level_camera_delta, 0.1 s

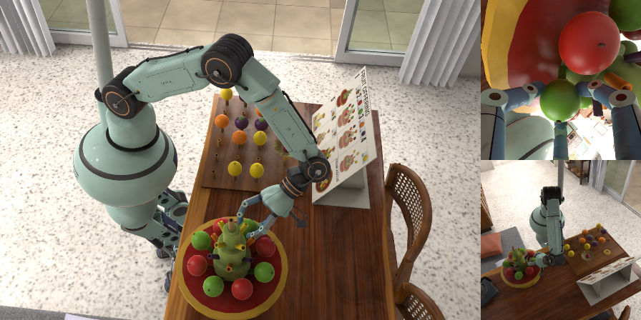R 31 1048 625, -66 65 -37, -57 -76 -31, 43, tips 0 -31 146, 24 15 146, -25 14 146. Base. Camera 1997, 0 77 64, 100 -1 0

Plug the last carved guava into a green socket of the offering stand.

R500501499500500500487t500498500i501501500m499501500 B500500500
